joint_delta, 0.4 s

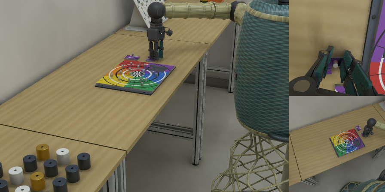R joints 147 97 37 123 -92 -96 -117, 507 -542 28, 0 1 -100, 56 83 1, 27. Torso joints 532. Base. Camera 485 1478 747, 4 -90 -43, -100 -4 -1

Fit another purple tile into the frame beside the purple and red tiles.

R500503501502496501500480 B500500500
